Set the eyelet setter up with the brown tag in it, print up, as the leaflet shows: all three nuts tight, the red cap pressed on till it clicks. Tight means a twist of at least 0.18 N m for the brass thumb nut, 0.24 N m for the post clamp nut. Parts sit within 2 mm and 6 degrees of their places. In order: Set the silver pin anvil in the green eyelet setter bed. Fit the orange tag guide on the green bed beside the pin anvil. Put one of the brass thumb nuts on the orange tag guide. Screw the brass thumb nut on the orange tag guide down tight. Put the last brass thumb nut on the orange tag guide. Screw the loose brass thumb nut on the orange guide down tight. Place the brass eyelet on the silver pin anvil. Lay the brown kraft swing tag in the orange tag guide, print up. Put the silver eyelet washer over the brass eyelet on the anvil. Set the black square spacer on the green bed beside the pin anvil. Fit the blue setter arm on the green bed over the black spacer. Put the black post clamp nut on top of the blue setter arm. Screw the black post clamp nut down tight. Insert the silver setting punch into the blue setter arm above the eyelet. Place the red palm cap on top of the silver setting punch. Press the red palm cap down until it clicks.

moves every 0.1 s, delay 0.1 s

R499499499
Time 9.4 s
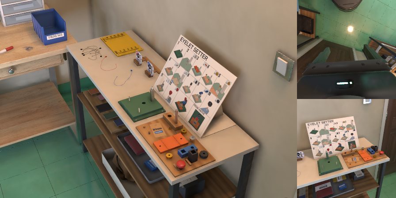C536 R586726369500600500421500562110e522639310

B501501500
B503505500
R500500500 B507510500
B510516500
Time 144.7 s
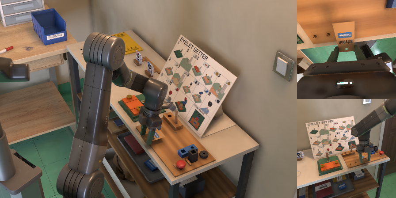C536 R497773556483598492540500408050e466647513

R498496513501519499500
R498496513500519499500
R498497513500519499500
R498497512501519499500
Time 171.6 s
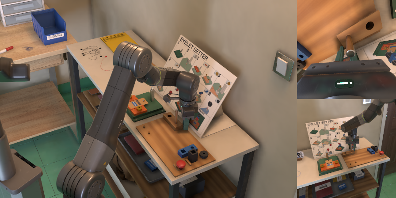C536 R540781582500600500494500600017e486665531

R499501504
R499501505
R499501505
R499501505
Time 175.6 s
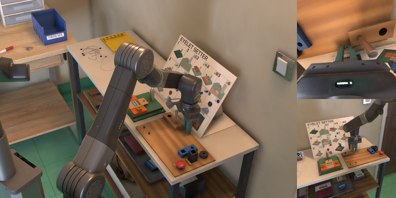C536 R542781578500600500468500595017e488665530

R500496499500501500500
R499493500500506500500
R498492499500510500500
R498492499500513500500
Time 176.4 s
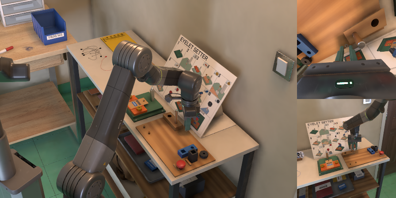C536 R541777577500600500497500600017e486663528

R498496499500510500500
R499498499500506500500
hold
hold
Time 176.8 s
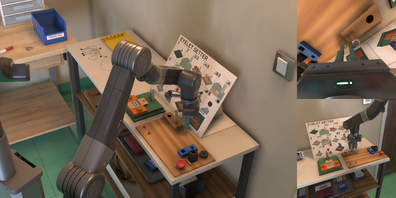C536 R541776577500600500510500600017e486662527

R499505499500497500500
R499511499500494500500
R500511500500494500500
R500508500
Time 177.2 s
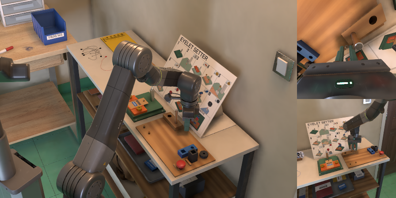C536 R541779577499600499504501600017e486663528

R500505499
R499504499
R499502501
R499501502
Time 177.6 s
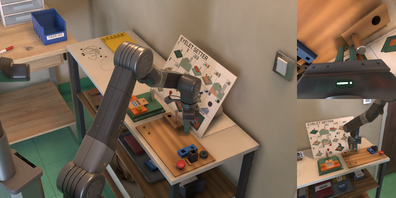C536 R541781577500600500503500600016e487664529

R500501504
R500501505
R499501504
R499501503
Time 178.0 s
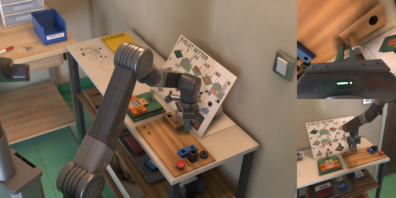C536 R541781579500600500503500600016e487665530

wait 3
R499500499
hold
R500497498
R500494498500499500500
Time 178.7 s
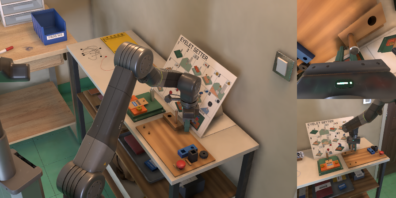C536 R541781579500600500503500600016e487665530

R499489499500497499500
R499486499500495499500
R499489499501495500500
R500494499
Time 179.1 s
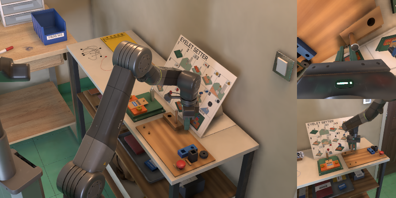C536 R541777579500600499498501600017e486663529

R500497499500499500500
hold
hold
hold
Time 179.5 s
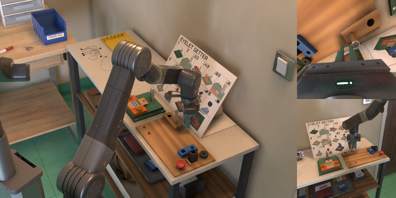C536 R541776579500600500496500600017e486663528

R499506500
R499511500
R499511499
R500508499
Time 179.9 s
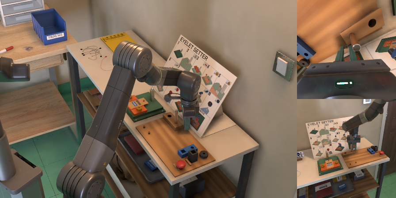C536 R541779579500600500496500600017e486664529

R500506499
R499504500
hold
R499501501
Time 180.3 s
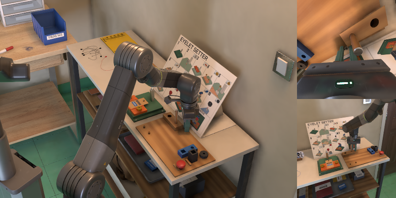C536 R541781579500600500496500600017e487665530

R499501502
R499501503
R499501503
R500501502
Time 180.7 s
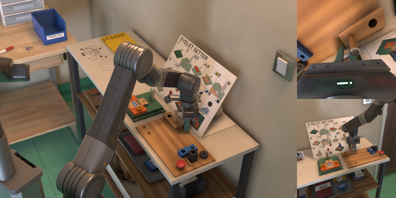C536 R541781580500600500496500600016e487665531

hold
hold
hold
R499501499
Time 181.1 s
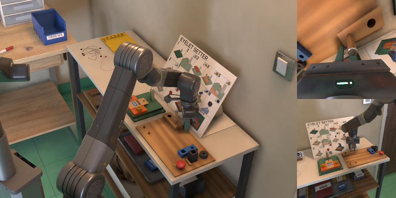C536 R541781581500600500496500600016e487666531

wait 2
R499500498
R500498498
R500495499500499500503
R500494499500495500500
R501494500500490500500
R502496500500486500500
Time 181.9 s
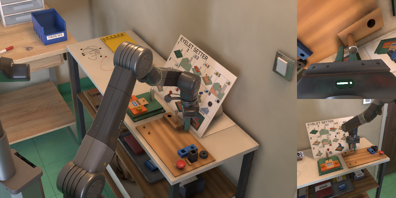C536 R541780581500600500492500600017e487665530

R502497501500484500500
R502498501500483500500
R502498501500483500500
R502498500500485500500
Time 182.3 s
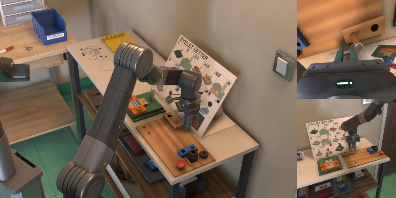C536 R542779581500600500470500595019e487665530

R502499500500487500500
R501500500500492500500
hold
hold
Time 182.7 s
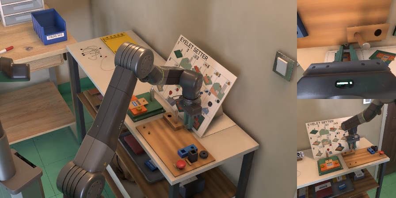C536 R543779582500600500452500588019e488666531

R501502500
R501506501
R501507501
R500505500
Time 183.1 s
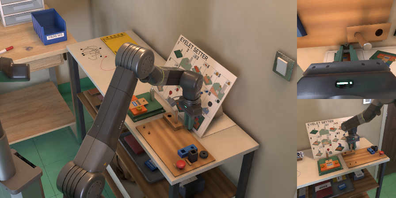C536 R543780582500600500452500588019e488667532

R498502498
hold
R498500499
hold
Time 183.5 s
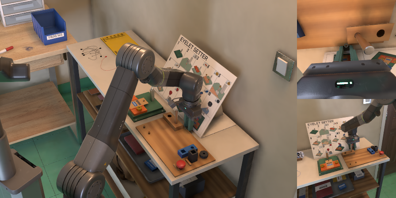C536 R543781582500600500452500588019e488667532

R499500499500500500491
hold
hold
hold
R499499499
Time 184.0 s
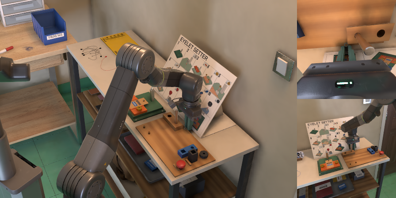C536 R543782582500600500452500588010e488667532

hold
hold
hold
R499499499500500500509
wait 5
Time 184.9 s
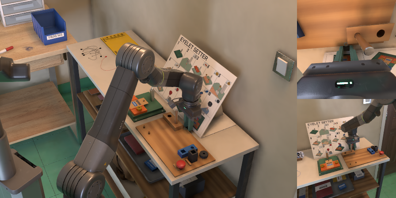C536 R543782582500600500452500588020e488667532

R499496499
R499491499
R499487499
R500487499
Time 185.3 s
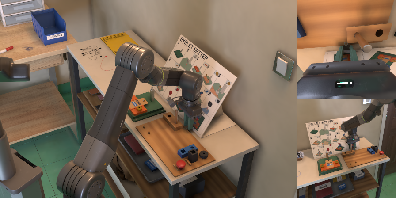C536 R543779582500600500452500588020e488666531

R500490500
hold
hold
hold
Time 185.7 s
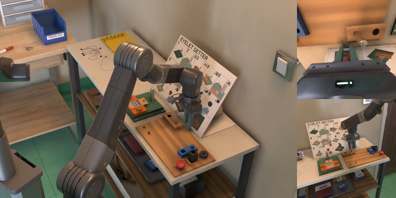C536 R543776582500600500452500588020e487665530

R498500497500507500497
R496501496500513500500
R495502496500516500500
R495503496500518500500
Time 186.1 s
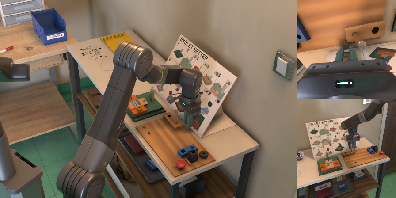C536 R542777581500600500464500593017e487664530

R496504497500519500500
R497505498501518500500
R498508498500514500500
R499509499500509500500
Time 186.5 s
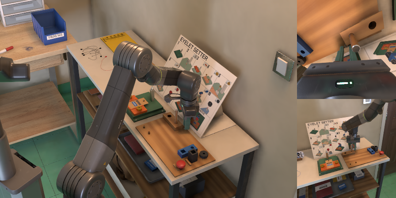C536 R541779580500600500490500600017e486664530

R500506501
R500502502
R500501503
R499501504
